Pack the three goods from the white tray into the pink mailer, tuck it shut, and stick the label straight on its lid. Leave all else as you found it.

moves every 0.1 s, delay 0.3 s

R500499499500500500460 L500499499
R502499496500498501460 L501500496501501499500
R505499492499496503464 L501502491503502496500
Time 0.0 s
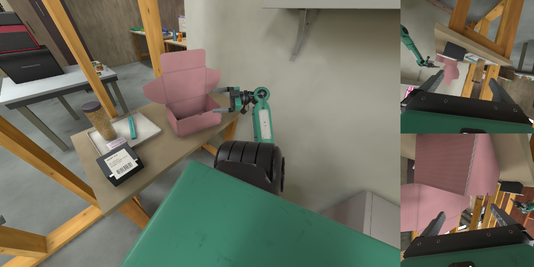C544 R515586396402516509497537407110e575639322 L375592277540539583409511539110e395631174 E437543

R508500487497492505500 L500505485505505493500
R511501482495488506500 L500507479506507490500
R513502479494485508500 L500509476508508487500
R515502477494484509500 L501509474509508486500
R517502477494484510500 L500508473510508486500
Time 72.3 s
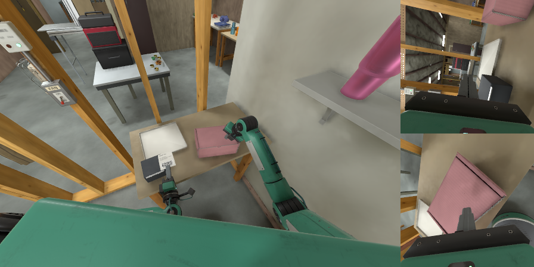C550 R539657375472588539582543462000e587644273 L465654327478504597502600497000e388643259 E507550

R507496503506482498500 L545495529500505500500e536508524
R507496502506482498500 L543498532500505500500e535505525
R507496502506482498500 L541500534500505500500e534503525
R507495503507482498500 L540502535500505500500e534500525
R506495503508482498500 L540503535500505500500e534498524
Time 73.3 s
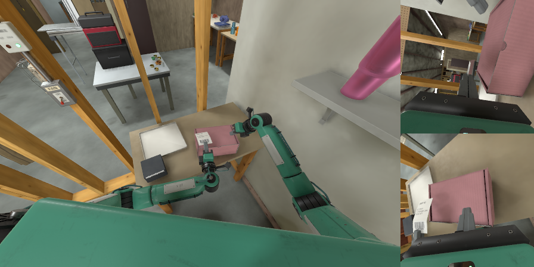C550 R546653378455582536588535531000e602636275 L512651361494503600501600497000e426648284 E507550

R506495502510483499500 L515501514
R506495503510483499500 L506501506
R506495502509483499500
R506494502509484499500
R506495502510484499500
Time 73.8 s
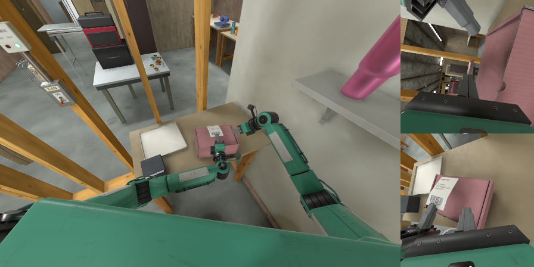C550 R550651380444576533572524565000e607633276 L525652373499503600500600497000e437645290 E507550

R506495503510483499500
R506495503510483499500
R506495502509484499500
R505496501508486499500
R504496501506490499500
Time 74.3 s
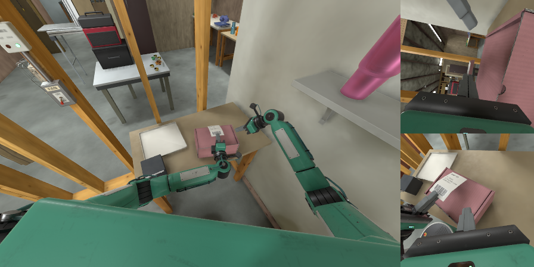C550 R553649382437572529551511585000e610629278 L525652373499503600500600497000e437645290 E507550

R502497500504493499500
hold
R499499499501499500500
hold
hold
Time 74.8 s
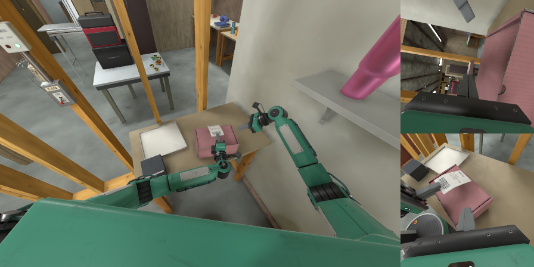C550 R556648383433570524534500594000e611627280 L525652373499503600500600497000e437645290 E507550

hold
hold
R498498499 L498499499
R497498499 L497499499
hold
R498499499
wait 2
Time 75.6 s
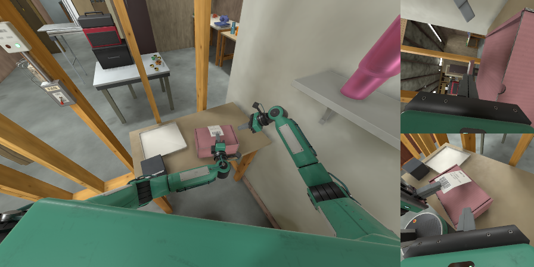C550 R555647383433570524534499594000e611627280 L525652373499503600500600497000e436645290 E507550

R492500501 L501507498499501499500
R483501504 L503515497497501499500
R471503507 L503519496494501499500
R463504509 L502519497491500499500e504501498
R457504511 L501516497488500498500e502501499
R453505513 L500511497487500498500
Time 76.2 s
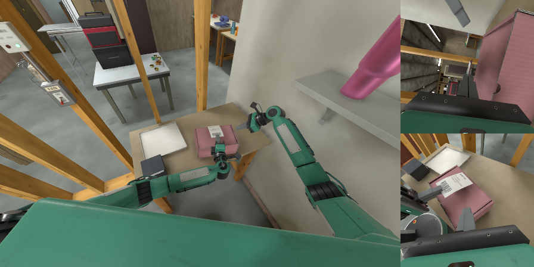C550 R551648384433570524534499594000e607628282 L526657372500506600501600494000e437646288 E507550

R453506513 L500507497489500498500
R456507511 L500504497493500499500
R468515509
R482523506
R493523503
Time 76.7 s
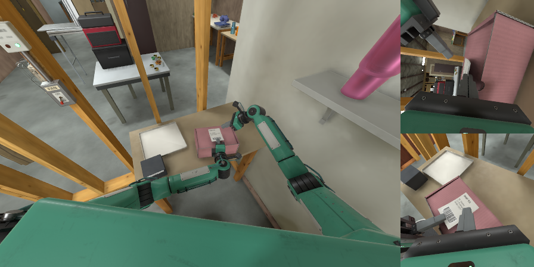C550 R528651391433570524533499594000e592628291 L527664371500526597504597474000e439647287 E507550

R498519500
R500515499
R500511499
R500506498
hold
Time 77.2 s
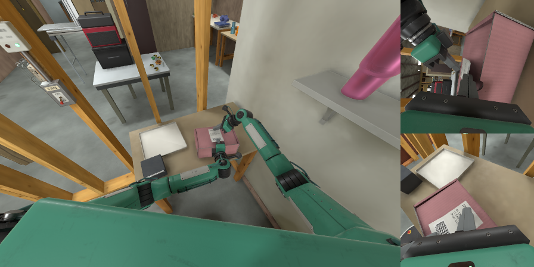C550 R521662394433570524534500594000e587630291 L527664371500527596504596473000e439647287 E507550

hold
R500499497
R500494494
R501493486
R503494479
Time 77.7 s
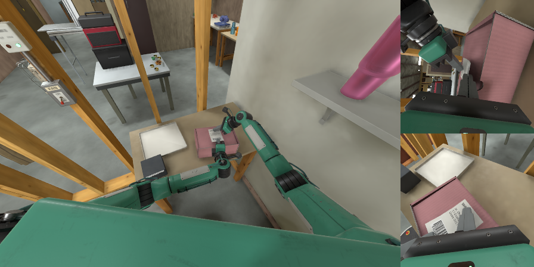C550 R521663394433569525534499594000e587630292 L527664371500527596504596473000e439647288 E507550

R502499479
R501504485
R500507492
R500508496 L499499500499500500516
R500506498 L499497501
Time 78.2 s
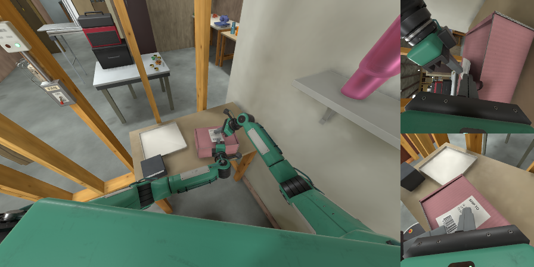C550 R522662387433570525534499594000e591634285 L527664371500527596504596473000e438647287 E507550

R500506498 L499496501
L499497500
L499495501
hold
L499497499
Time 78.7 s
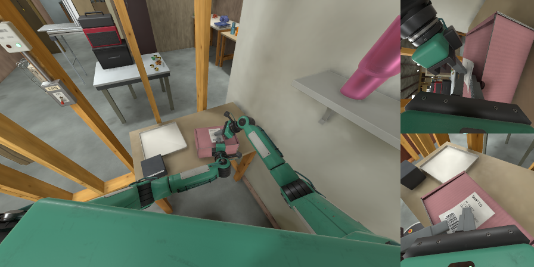C550 R522663386433569525534499594000e591634285 L527663371500528596504596472016e439647288 E507550

L499497492
L499495484
L500493476
R500504498 L498490470501500500540
R500499496 L492487464501501500540e486505487
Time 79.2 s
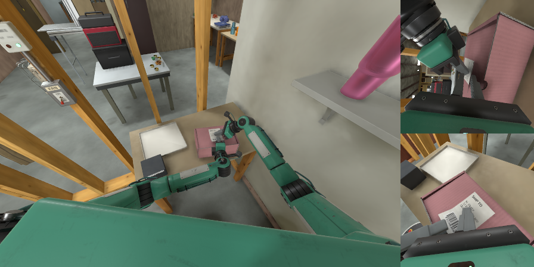C550 R522663386432569525534499594000e591634284 L527661370500528596504596472016e438647287 E507550

R500494493 L485483461500503500540e477504487
R501493484 L478481465500504500540e470502489
R502495477 L474481473501504500540
R503500478 L478485482501503500533
R502503485 L485490489500502500500
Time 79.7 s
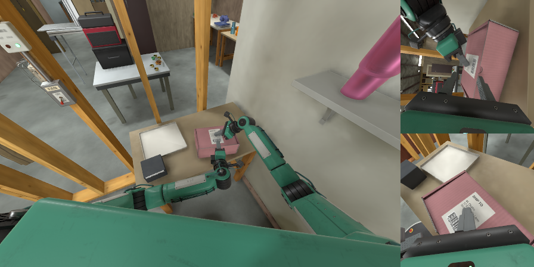C550 R522662382433570525534499594000e593635282 L521654350504528596503596472077e428650279 E507550

R501507492 L493495495
R500509496
R500506498
L499500499
hold
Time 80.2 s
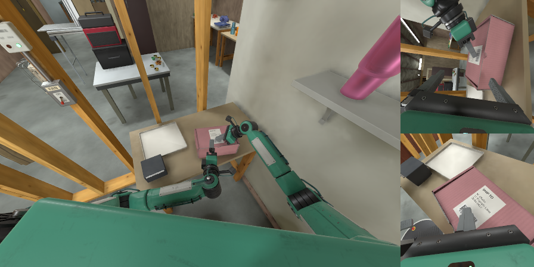C550 R524664376433570525534499594000e596638277 L515650345507528596502596472110e420650278 E507550

hold
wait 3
L501500500
hold
hold
hold
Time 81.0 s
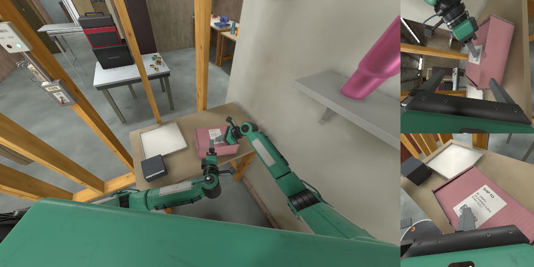C550 R524664376432569525534499594000e597638277 L515650346507528596502596472110e420650278 E507550

R500497498
R501488498499500499540
R505474497500500499540
R513466495500500499540
R526469491500500500540
R537475488500500500540
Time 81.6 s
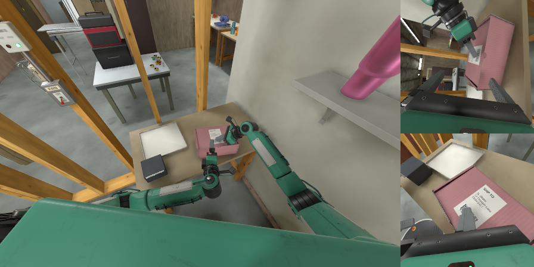C550 R524661375433570524534499594019e598637277 L515650345507528596502596472110e420650277 E507550

R543478487500500500540
R543479487500500500523 L500499499
R538481487
R533483489
R524487492
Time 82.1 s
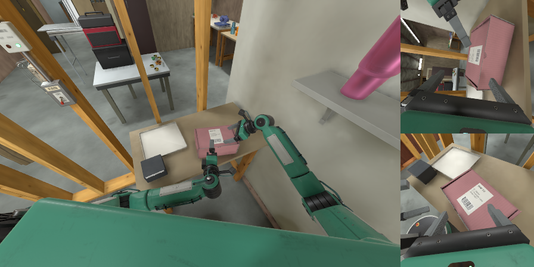C550 R541647370434570525534499594110e612632272 L515650345507528596502596472110e420650277 E507550

R515491495
R507496497
hold
hold
hold
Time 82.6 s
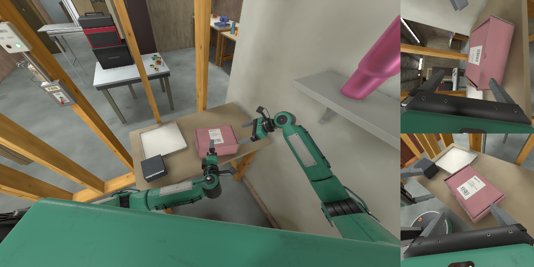C550 R555640366434570525534499594110e619629268 L515650346507528596502596472110e420650278 E507550

hold
hold
hold
hold
hold
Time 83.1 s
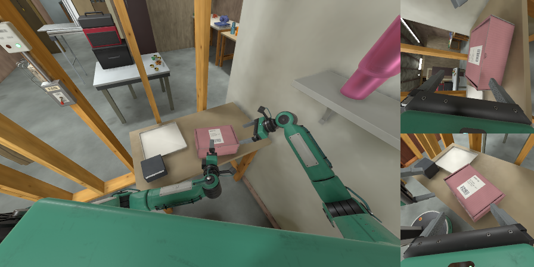C550 R555640366434571525534499594110e620629268 L515650346507528596502596472110e420650278 E507550

hold
hold
hold
hold
hold
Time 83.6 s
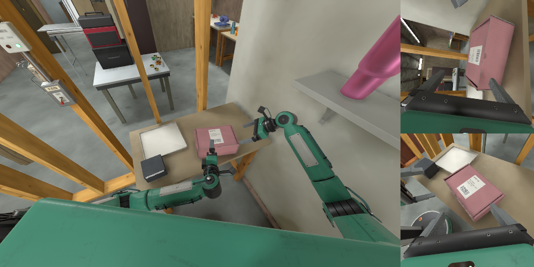C550 R555640366434571525534499594110e620629268 L515650345507528596502596472110e420650277 E507550

done
